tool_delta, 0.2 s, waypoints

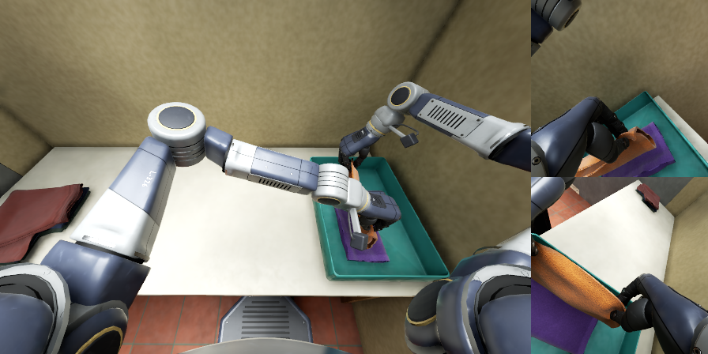R 291 458 406, 25 97 0, -97 25 1, 0, tips 16 36 125, 22 52 126, 9 51 126, -12 47 122, -28 49 109. L 290 458 192, 26 97 0, -96 26 -1, 1, tips 15 -29 123, 21 -46 124, 5 -45 125, -13 -47 122, -28 -49 109. Base. Head 0 52. Camera 694, 0 79 62, 100 0 0

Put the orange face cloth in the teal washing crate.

R500474511501500500499t504541477i496478489m496487493r500500500l500501500 L499475511500500500499t504466485i498519489m500509495r500499500 B500500500
